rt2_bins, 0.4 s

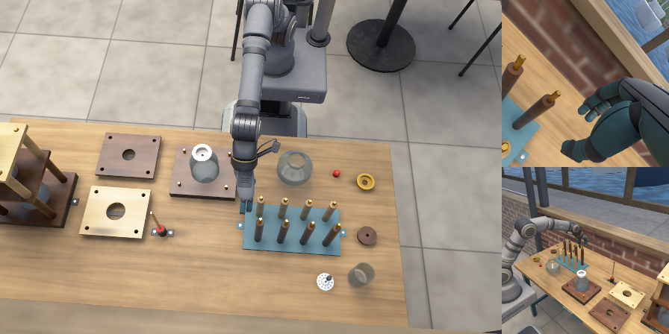R 621 -55 225, -1 0 -100, 100 0 -1, 36, tips 13 15 105, 18 64 105, 3 64 106. Base. Camera 1012 -47 1206, -45 0 -90, -6 100 3

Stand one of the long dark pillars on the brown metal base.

0 148 148 107 128 128 128 133 128 128 128 128 128 128 128 128 128 128 128 128
